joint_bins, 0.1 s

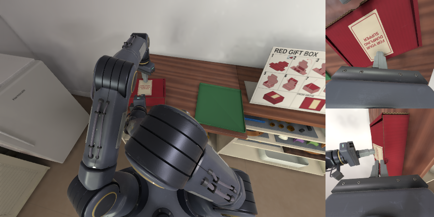R joints -80 56 -31 112 -103 43 60, 470 102 900, 94 0 -34, -34 0 -94, 4. L joints -33 57 -41 55 13 77 -26, 607 101 890, 1 0 -100, 50 86 0, 0. Torso joints 405. Base. Head 0 55. Camera 44 1 1408, 57 0 -82, 0 -100 0

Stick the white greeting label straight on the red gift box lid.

130 135 130 129 123 130 138 0 128 128 128 128 128 128 128 0 128 128 128 128 128 128
